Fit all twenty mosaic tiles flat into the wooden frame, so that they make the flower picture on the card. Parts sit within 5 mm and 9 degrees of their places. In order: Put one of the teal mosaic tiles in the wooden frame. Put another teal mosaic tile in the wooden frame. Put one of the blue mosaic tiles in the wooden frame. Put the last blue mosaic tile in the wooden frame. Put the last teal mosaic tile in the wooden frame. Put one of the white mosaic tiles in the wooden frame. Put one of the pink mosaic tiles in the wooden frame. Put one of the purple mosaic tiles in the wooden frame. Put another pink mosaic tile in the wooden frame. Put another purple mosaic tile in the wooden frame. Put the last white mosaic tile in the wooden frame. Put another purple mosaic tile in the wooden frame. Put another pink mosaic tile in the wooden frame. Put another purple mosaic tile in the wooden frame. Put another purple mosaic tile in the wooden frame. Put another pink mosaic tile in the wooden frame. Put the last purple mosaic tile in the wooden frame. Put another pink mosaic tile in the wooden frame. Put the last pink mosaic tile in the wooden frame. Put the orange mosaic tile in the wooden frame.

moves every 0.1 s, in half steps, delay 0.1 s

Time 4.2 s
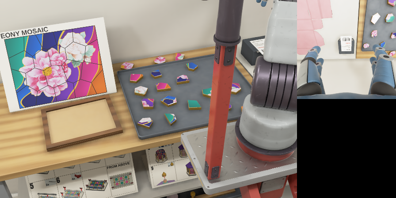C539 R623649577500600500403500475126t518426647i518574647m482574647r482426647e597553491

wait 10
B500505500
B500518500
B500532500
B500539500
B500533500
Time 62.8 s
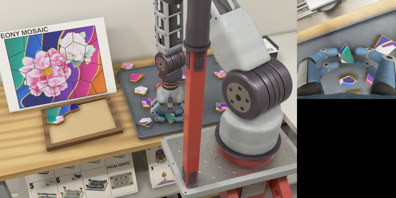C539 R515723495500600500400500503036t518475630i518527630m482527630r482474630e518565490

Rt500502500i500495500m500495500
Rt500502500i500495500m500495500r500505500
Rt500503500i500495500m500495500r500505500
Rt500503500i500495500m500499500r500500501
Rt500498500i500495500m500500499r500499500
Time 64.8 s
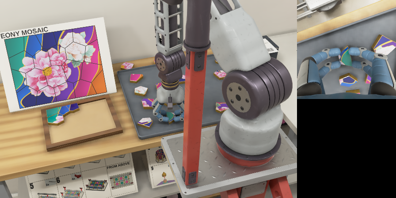C539 R515723495500600500400500503017t518480630i518512630m482520630r482477631e519565490

R498480501
R489474505
R475474508
R455476517500498500500
R438480522
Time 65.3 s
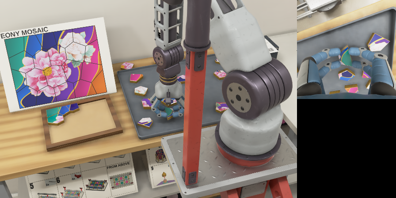C539 R513717496500600500400500503017t518480630i518512630m482520630r482477631e520560485

R423488524500498500500
R416494523500496500500
R412498523
R410498519500496500500
R407498516
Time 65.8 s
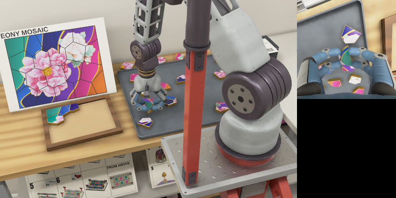C539 R493715502501600500400501501017t518480630i518512630m482520630r482477631e513561480

R408500514
R408500509501498502500
R408500505501496502500
R408500498
R409500496498496501500
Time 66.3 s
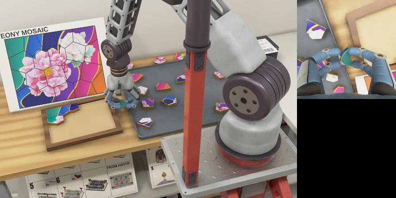C539 R470714504500600500400500498017t518480630i518512630m482520630r482477631e502567477

R408500489
R409500485501498502500
R411500480501498502500
R412498477501496502500
R412500473
